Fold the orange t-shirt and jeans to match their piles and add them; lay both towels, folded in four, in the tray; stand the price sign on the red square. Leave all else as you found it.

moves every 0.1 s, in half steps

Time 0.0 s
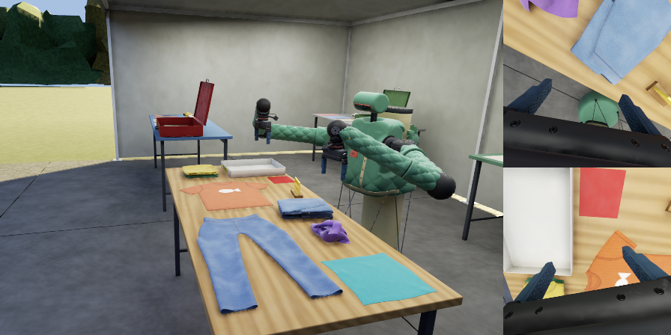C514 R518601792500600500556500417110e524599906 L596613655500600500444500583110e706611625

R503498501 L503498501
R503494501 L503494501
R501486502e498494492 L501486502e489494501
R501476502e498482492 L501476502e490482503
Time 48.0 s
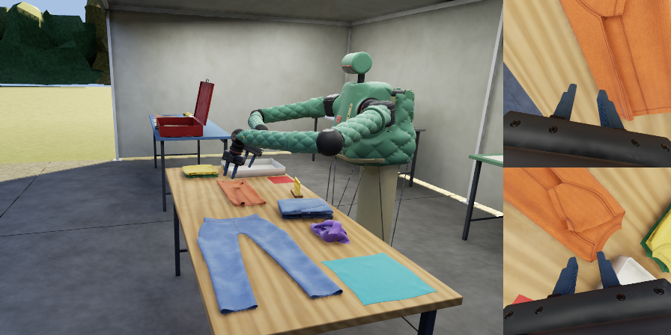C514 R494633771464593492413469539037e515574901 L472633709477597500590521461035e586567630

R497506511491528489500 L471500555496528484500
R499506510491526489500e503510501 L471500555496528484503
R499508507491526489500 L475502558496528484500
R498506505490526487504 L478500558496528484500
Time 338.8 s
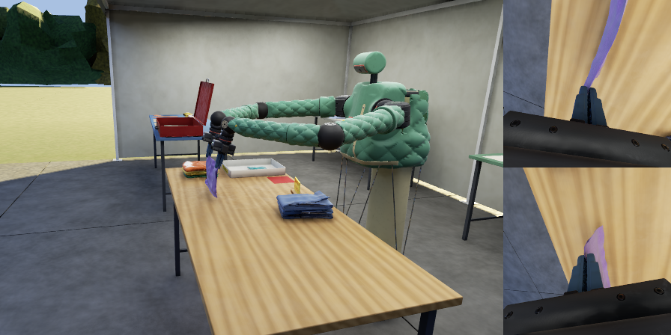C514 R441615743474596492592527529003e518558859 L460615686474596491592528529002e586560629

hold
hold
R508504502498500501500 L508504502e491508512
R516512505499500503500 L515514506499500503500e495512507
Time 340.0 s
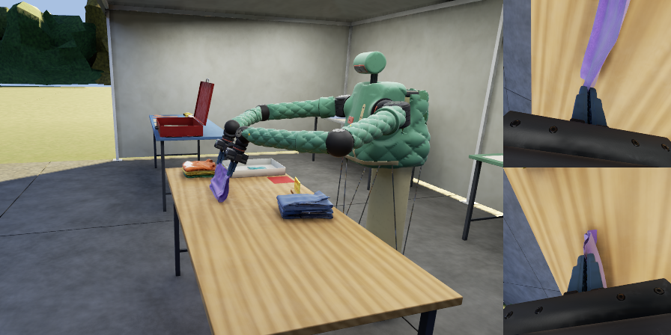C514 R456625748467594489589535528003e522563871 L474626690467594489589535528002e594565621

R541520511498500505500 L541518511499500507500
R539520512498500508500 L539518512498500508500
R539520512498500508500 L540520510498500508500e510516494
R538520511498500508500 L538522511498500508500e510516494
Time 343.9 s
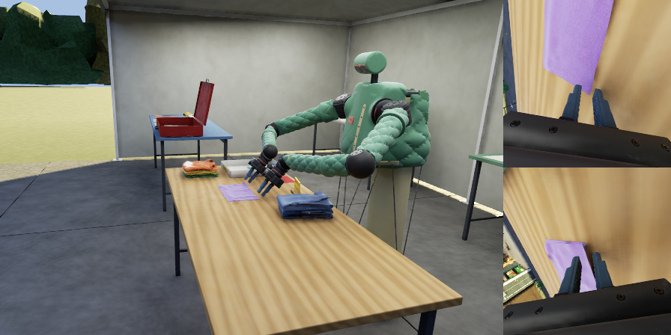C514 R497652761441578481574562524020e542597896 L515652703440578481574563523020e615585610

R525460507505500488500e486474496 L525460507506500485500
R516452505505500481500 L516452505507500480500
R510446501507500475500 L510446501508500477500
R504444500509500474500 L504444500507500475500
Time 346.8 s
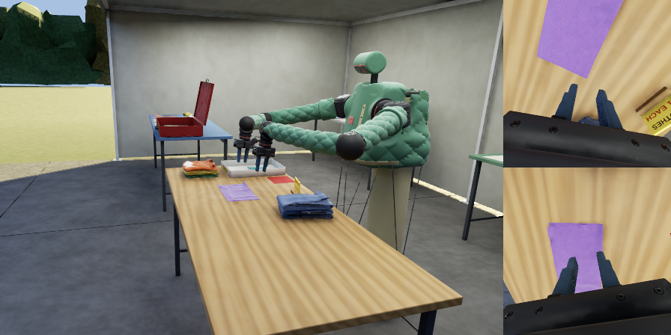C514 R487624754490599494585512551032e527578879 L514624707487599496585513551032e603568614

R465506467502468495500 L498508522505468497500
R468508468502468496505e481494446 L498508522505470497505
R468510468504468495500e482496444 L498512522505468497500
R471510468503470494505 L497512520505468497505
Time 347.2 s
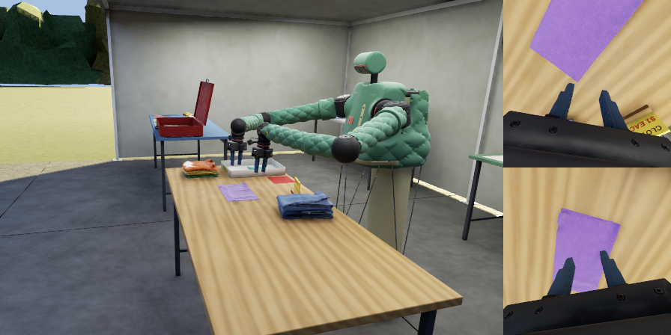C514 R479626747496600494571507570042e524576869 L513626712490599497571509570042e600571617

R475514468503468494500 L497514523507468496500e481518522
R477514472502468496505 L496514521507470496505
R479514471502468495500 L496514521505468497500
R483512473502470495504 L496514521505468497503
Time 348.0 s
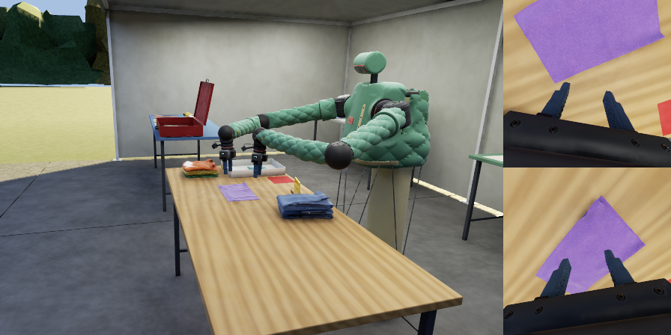C514 R470634734506600499529500596056e520577850 L510634721495600501529500596055e595580625

R493524472500468500500 L488526520500468500500
R493526476500468500500 L485528518501468502500
R495530475500468500500 L483532519501468502500e481524531
R495534475500468500503 L480534518499468503504
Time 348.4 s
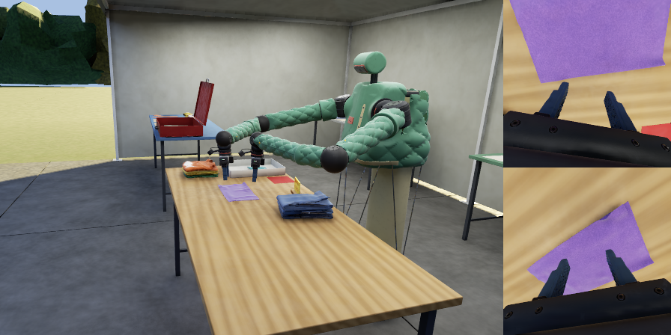C514 R468640729507600500507500600060e520579842 L507640725495600500507500600059e592585630

R497534474500468500500 L479534516499468503500
R499536478498468501500 L479536516501468502500
R502534478498470501500 L481534515500472500500
R502530483500476500500 L484528512498476501500
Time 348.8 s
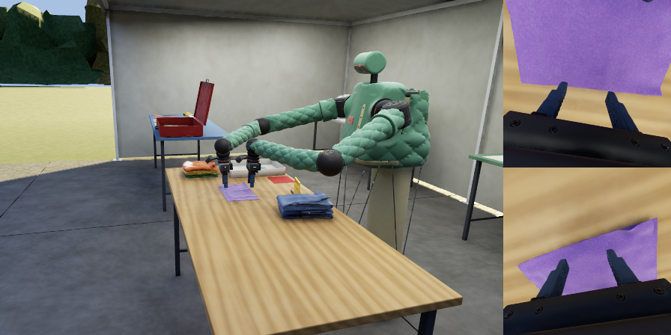C514 R467650723507600501480500598063e520581835 L501650729494600499480500598063e589590636

R504520486500482500500 L487520510499480503500
R504514491500486500503 L492516507501486502503
hold
R503498501 L501498502
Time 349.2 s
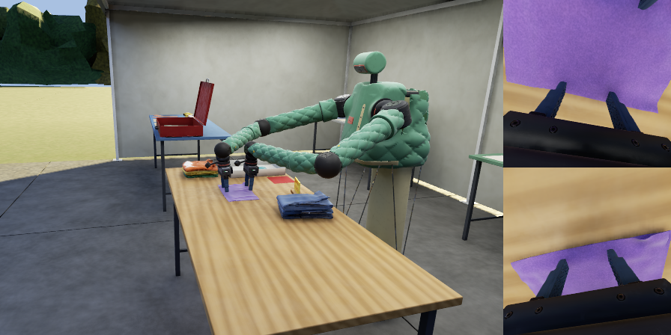C514 R468654720507600502470500595066e520583832 L499654730494600498470500595066e588593638

hold
hold
hold
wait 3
R504496500 L501496502
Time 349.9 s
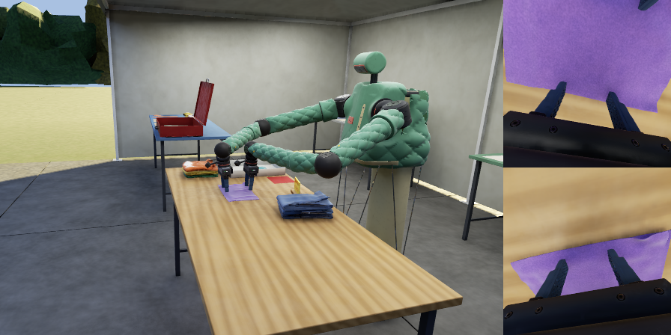C514 R468654721507600502470500595066e520583833 L499654730494600498470500595066e588593638

hold
R503496501 L503496501
L503496501
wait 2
R503498501 L503500501
R503502501 L503504501
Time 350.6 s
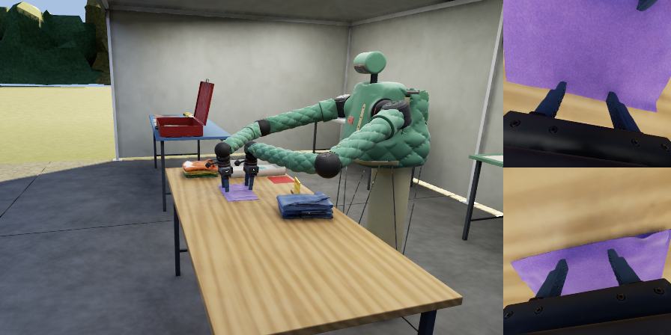C514 R468654720507600502470500595066e520583833 L499654730494600498470500595066e588593639

R503508501 L503508501
R502512499 L500510500
R500512500 L500512500
R501510502 L503512501
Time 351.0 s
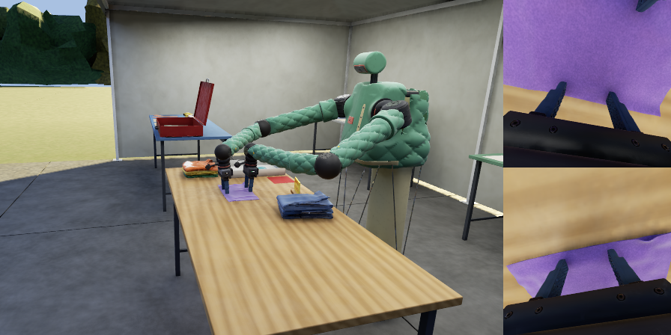C514 R468657720507600502470500595066e521584832 L498657730494600498470500595066e588595639

R503510501 L503510501
R503508501 L503508501
R503506501500500500497 L503506501
R503506501500500500509 L503504501500500500497e493500508
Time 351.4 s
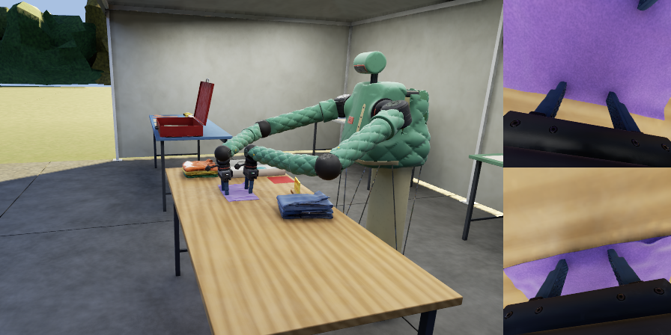C514 R468658721507600502470500595066e521585832 L499658730493600498470500595066e588596639

L503504501500500500496
L503504501500500500508
L503504501500500500514
hold
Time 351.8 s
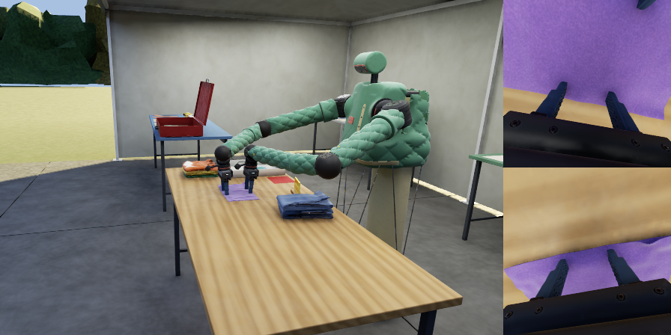C514 R468658720507600502470500595065e521585832 L499658730493600498470500595074e588595639

L502504499500500500490
hold
hold
R504506500500500500490 L502504499500498500490
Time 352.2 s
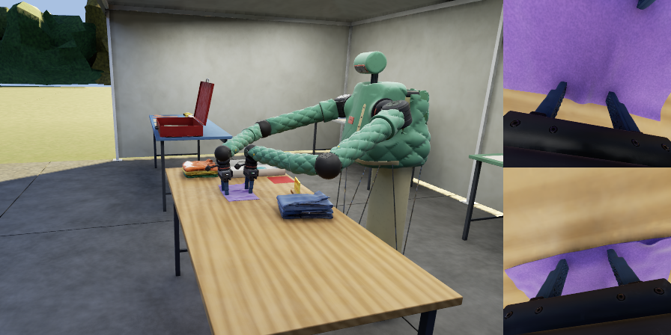C514 R468658720507600502470500595065e521585832 L499658730493600498470500595065e588595639

L502504499500498500490
L502504499500500500500
R504506502
hold
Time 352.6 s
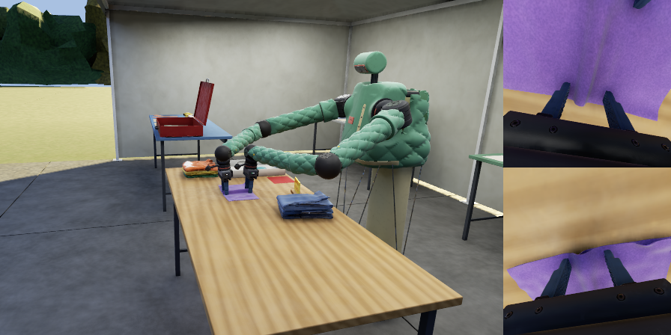C514 R468658720506600502470500595055e521585832 L499659730494600498470500595055e588595639

hold
R503506501500500500490 L503504501500500500490
hold
R504506502501500497497 L503504501500500500497
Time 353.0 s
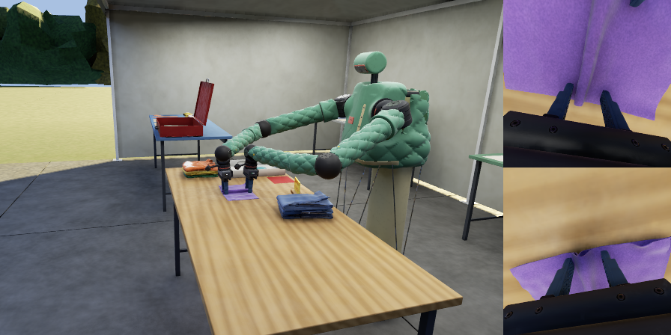C514 R468658720506600502470500595045e521585832 L499659730494600498470500595045e588595639

hold
hold
R505506502500500500500
R505506502500500500490 L502504499500500500490
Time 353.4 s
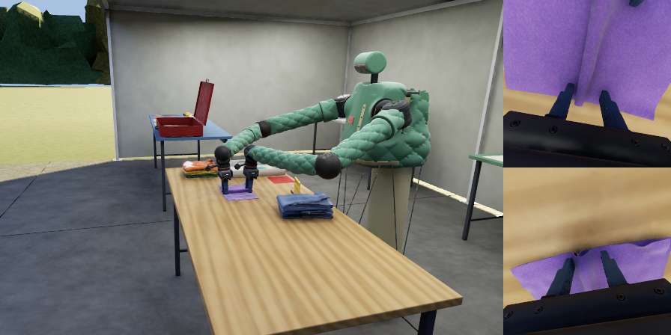C514 R468658720507600502470500595044e521585832 L499659730494600498470500595043e588595639

hold
R503506501500500500497
hold
R504506500500500500490 L503504501500500500490
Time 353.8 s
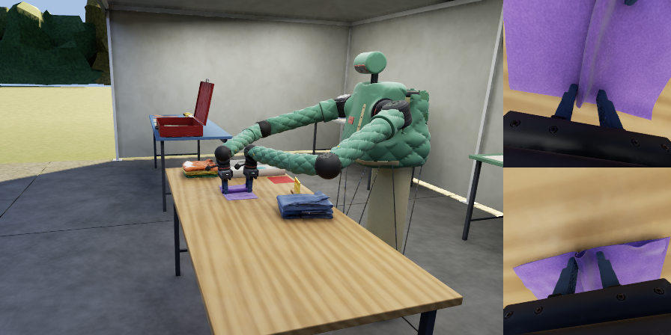C514 R468658720506600502470500595023e521585832 L499659730494600498470500595024e588595639

R504506500502500499490
hold
R504506502499500498500
R504506502499500498490 L502504499500500500490
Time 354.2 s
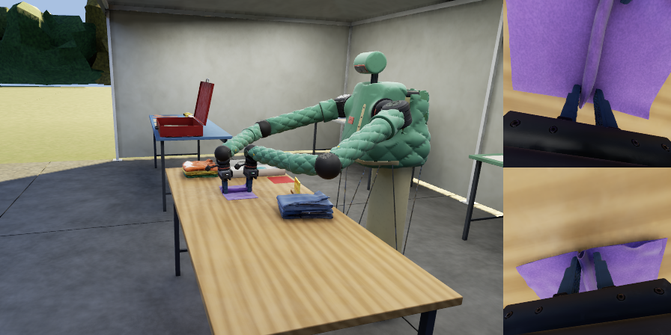C514 R468658721507600502470500595014e521585832 L499658730494600498470500595014e588595639

hold
hold
hold
R504506500500500500494 L503504501500500500493
R504506500500500500494 L503504501498500501493
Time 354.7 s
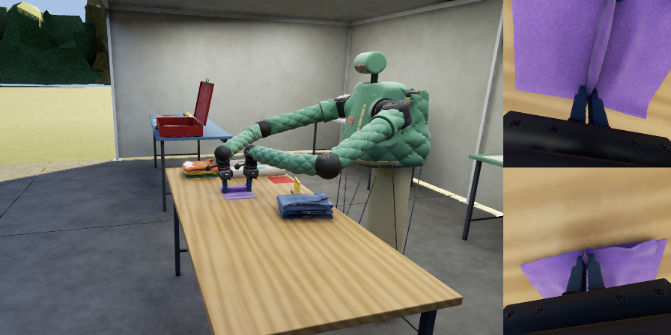C514 R468658720507600502470500595005e521585832 L499658730494600498470500595006e588595639

hold
hold
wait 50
R504492502 L503490501
R504478502 L503476501
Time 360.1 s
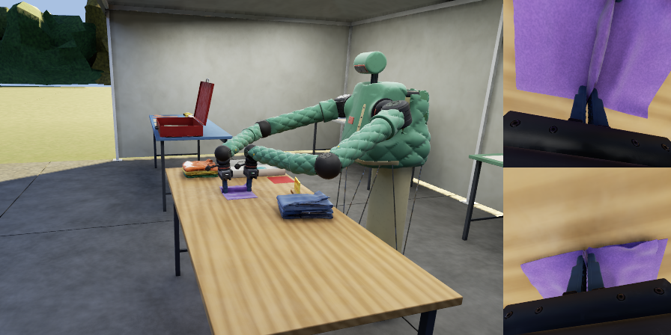C514 R468658720507600502470500595005e521585832 L499658730494600497470501595005e588595639

R503456501 L501454502
R503438501 L503438501
R503428501500502500500 L503430501500502500500
R505432502500504500500 L504434500500504500500e488472500
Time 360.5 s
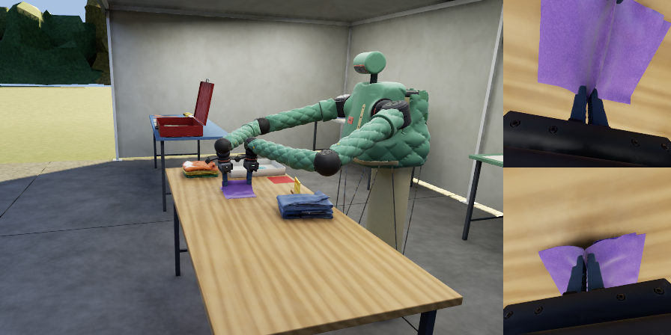C514 R468648721507600502470500595005e519579834 L499648730494600497470501595005e587590638

R501432502500508500500 L502432496500508500500e489468497
R500430504500512500500 L502430495500512500500e493470495
R501430506500514500500 L502430492500514500500e494470494
R500432509500514500500 L504434491500514500500e494472497
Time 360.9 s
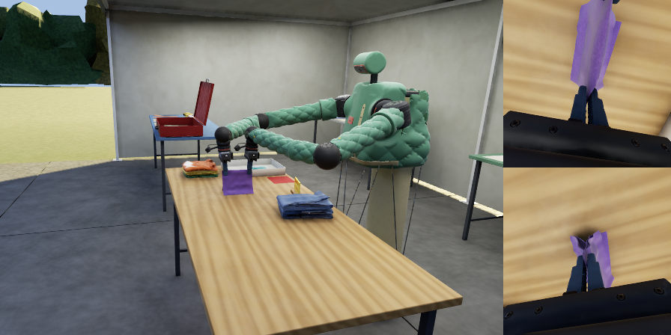C514 R468632721507600501478500598005e518573836 L499632729493600498478500598005e586582635

R500440509500514500500 L505440488500514500500e495474496
R500450509500516500500 L505450488500516500500
R500460509497520499500 L505462488497520499500
R502468508496526500500 L502466487496524500500
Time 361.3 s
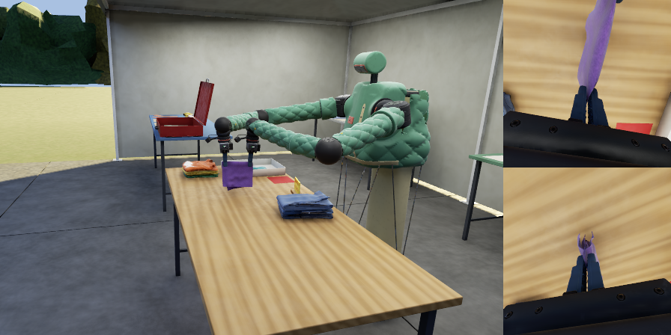C514 R467621723507600499491501600005e517568839 L500621726493600498491501600005e586576633

R503472510496528500500 L503470485494528501500
R504472511496528500500 L504474482494528501500
R505474513494526501500 L500474479494526501500
R507476512494526501500 L499476478494526501500
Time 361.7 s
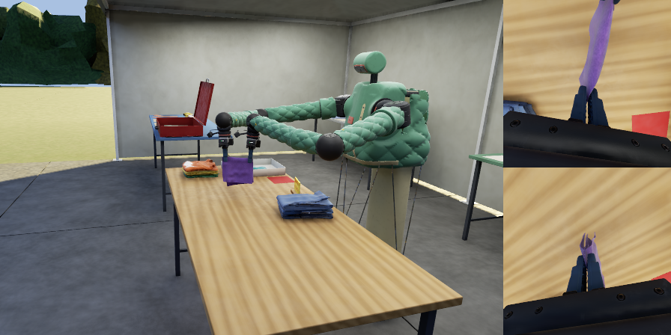C514 R468615726505600494512505599005e518568844 L499615722491600496512505599005e587571630

R505478513494528501500 L499478478494528501500
R507480512494528501500 L499480478496528500500
R509482511496528500500 L499480478496528500500
R508482509496526500500 L499482478494528501500
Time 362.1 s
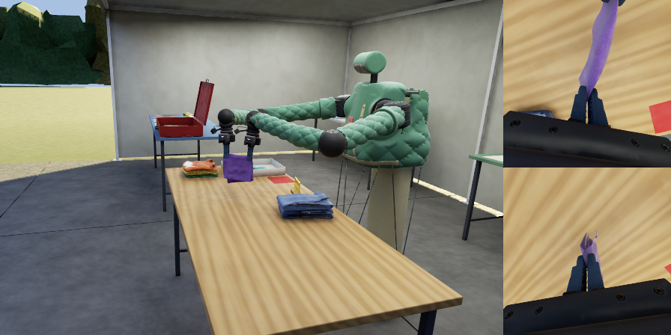C514 R469611728503599489533509594005e518568850 L499611717490599494533509594005e589567627

R508484509494526501500 L497484479495528503500e502484495
R510486506495528503500 L496486481495526503500
R510488506495528503500 L496486481495526503500
R509488504495526503500 L497490483495526503500
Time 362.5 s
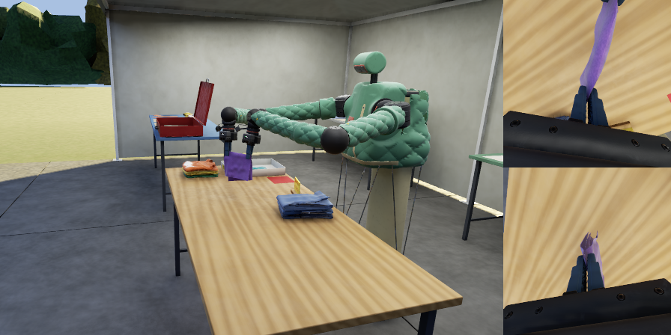C514 R470609730498599485552514584005e519569855 L498609713487599492552514584005e591563624

R511488503496526505500 L496490484496526505500
R513488502496528505500 L494490485496528505500
R514490504496528505500 L493488483494528506500
R512492505496528505500 L491488484495528507500
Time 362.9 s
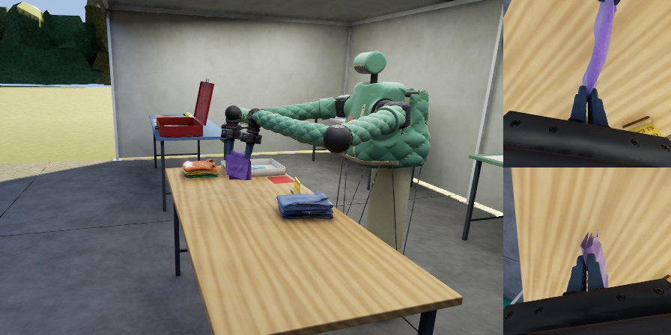C514 R472607731491598482568519571005e520569859 L496607709482598492568519571005e593561622

R514492504496526505500 L489490485497526506500
R514492504497526506500 L491492484496526505500
R515492503497526506500 L489492485496528505500
R515492503496526505500 L490492487497528506500
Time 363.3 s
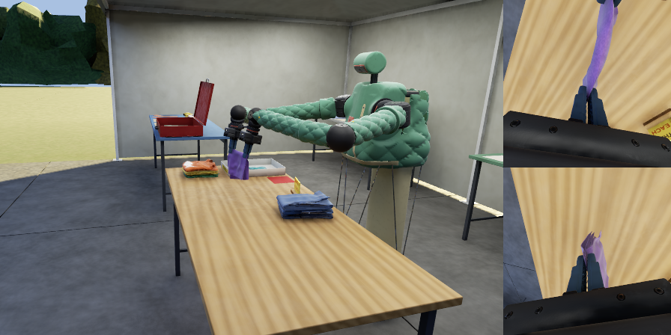C514 R475606731483597482580524555005e520570861 L493606706476597493580524555005e595560620

R516492505496528505500 L488494486495526507500e504496495
R515494506497528506500 L488494486495526507500
R515494506497524506500 L489494488496524505500
R514496504496520505500e500504496 L491496492498520504500
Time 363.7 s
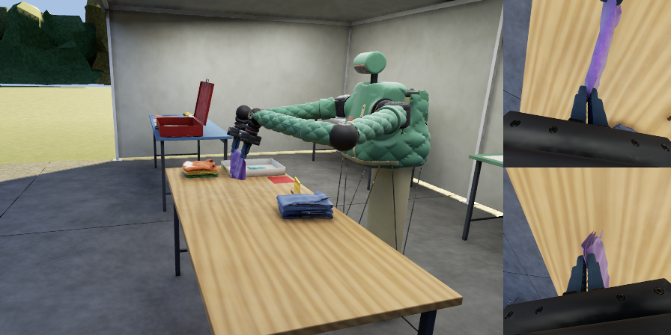C514 R478605732476596483588529537005e521571863 L490605703470595495588529537005e597558617

R508496502497516502500 L493496495498516504500
R508496502498510501500 L495496496499510503500
L499496498499506503500
R503496501501502502500
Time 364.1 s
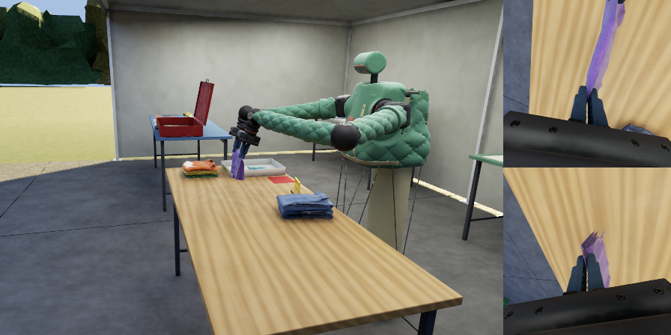C514 R479605733473595484591531529005e521571864 L489605702468595497591531529005e598558616

L503496501500500500500
R503496501500500500500
hold
B500498500
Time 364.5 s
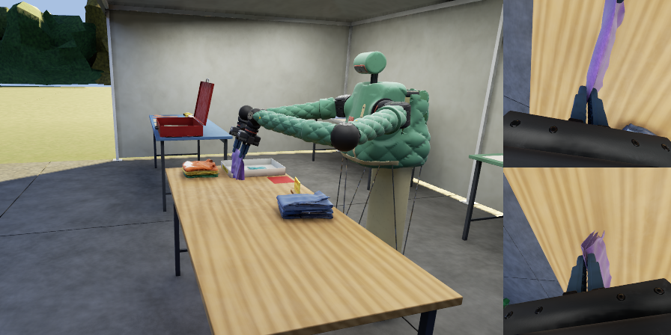C514 R479605733473595484591531529005e521570864 L489605702468595497591531529005e598558616

B499493500
R501498502 B497486500
B495478501
B494471501
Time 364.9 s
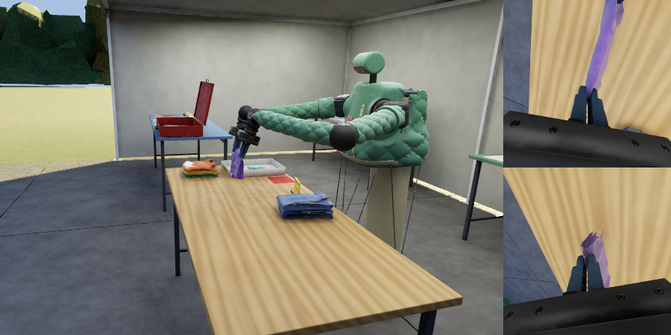C514 R478605738473595484591531529005e520571870 L488605707468595497591531529005e598558623

B493464501
B491458501
B490452501
B490448501
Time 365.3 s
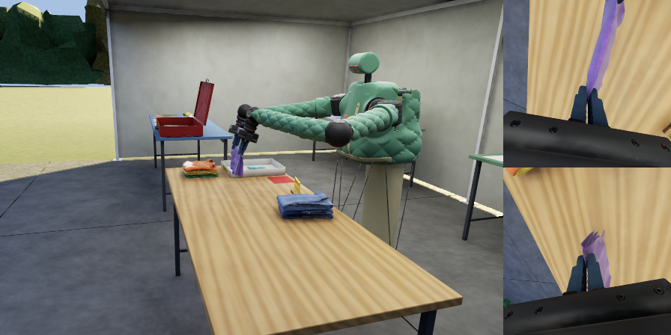C514 R477605756473595484591531529005e518571888 L486605725468595497590531529005e596558640

B489443501
B488441501
B487440501
B487437501
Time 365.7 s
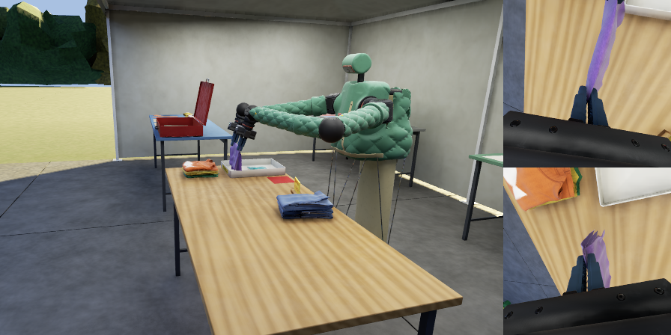C514 R474605781473595484590531530005e515571913 L484605750468595497590531529005e594558666

B487437501
B488439501
B488439501
B488443501
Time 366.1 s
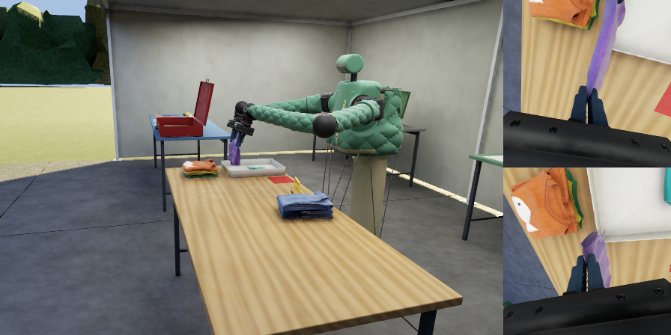C514 R471605808473595484590531530005e511571940 L481605777468595497590531530005e591558693

B489446501
B490451501
B491456501
B492462501
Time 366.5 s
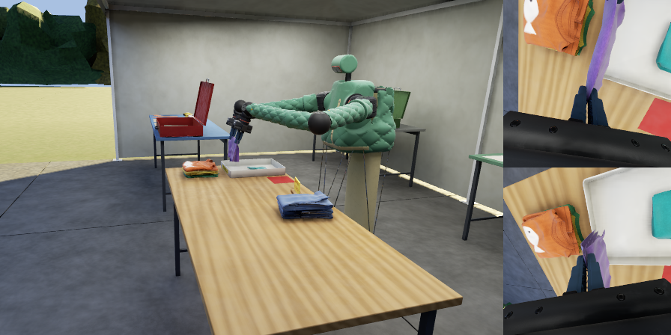C514 R468605830473595483590531530005e508571961 L478605799468595496590531530005e589558715

B494468501
B495475501
B496482500
B498490500
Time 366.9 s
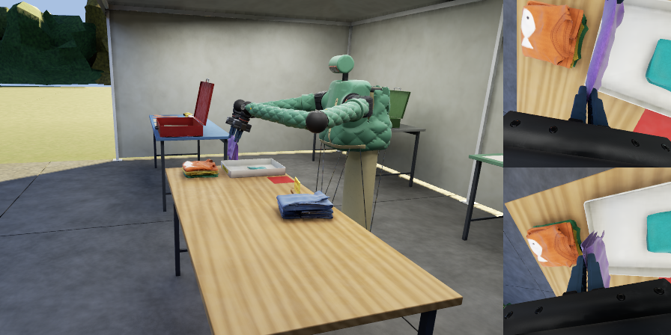C514 R467605841473595483590531530005e507571972 L477605810468595496590531530005e588558727

hold
hold
hold
hold
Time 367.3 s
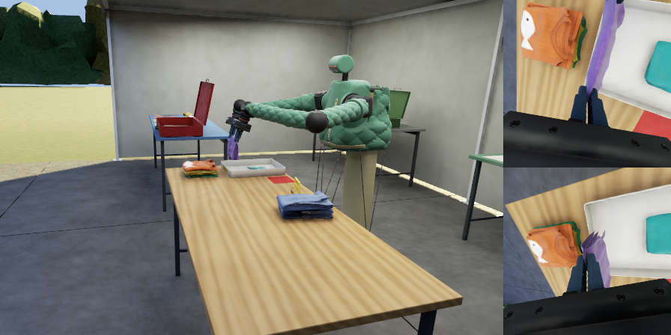C514 R467605842473595484590531531005e507571973 L477605811468595497590531530005e588558728

hold
hold
hold
L502498499
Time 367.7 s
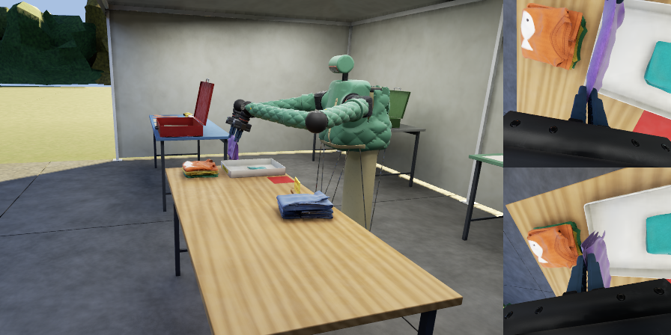C514 R467605842473595484590531530005e507571974 L477605811468595496590531530005e588558728

hold
R503500501 L503500501
R501506502 L502506503
R500514504 L500514504
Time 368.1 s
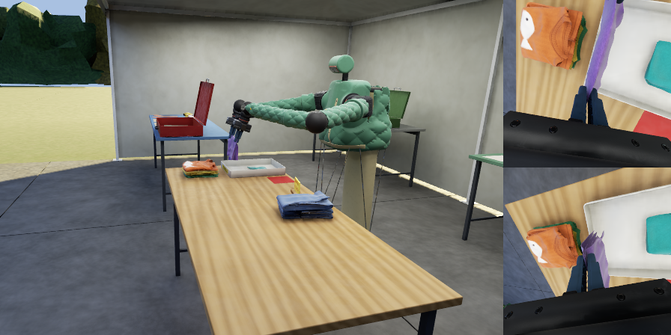C514 R467606842473595484590531531005e507571974 L477606811468595497590531530005e588559728

R499522507 L498522505
R499528507500502500500 L498528508500502500500
R497530506 L497530506
R496528505 L496526505
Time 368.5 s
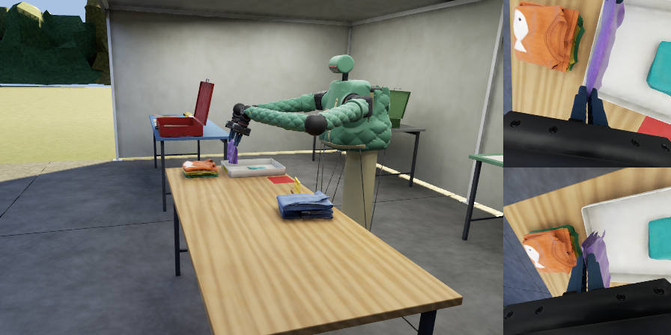C514 R466612843473595484590531530005e508574975 L476612812468595497590531530005e587562729

R497526502 L495524503
R497526502498502501500 L495526503500502500500
R496524500 L495526498
R492524498 L492524498
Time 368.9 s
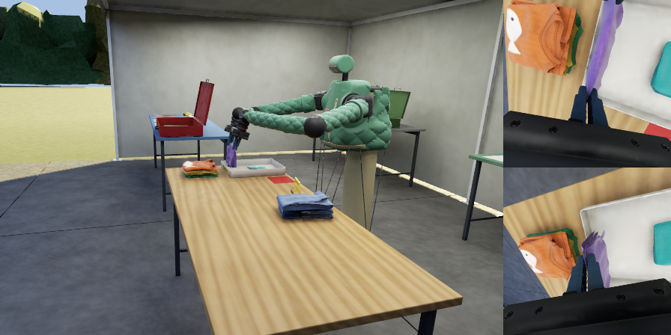C514 R464619843473595483591531529005e508577975 L474618812469595497591531529005e587565730

R485520494 L484520495
R480520493 L480520493
R480520493 L480520493
R486520496501500502500 L486522496e487510514
